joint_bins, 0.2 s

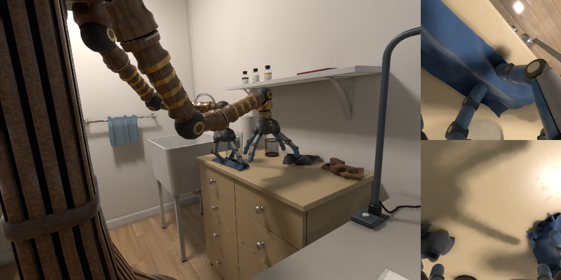R joints -36 31 29 80 -20 -108 -98, 706 -72 219, -1 -9 -100, -22 97 -9, 195, tips 0 -136 159, 138 0 162, 0 138 162, -138 0 162. L joints 49 53 -100 95 53 -85 51, 628 179 168, 0 -1 -100, -100 1 0, 27, tips 0 23 179, 146 0 158, 0 -23 179, -146 0 158. Torso joints 463. Base. Camera 0 -781 494, 48 86 -18, 86 -50 -7

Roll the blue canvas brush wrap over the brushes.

126 129 127 122 128 131 133 255 128 128 128 128 128 128 128 128 128 128 128 128 128 128 128 128 128 128 128 40 128 128 128 128 128 128 128 128 128 128 128 128 128 128 128 128
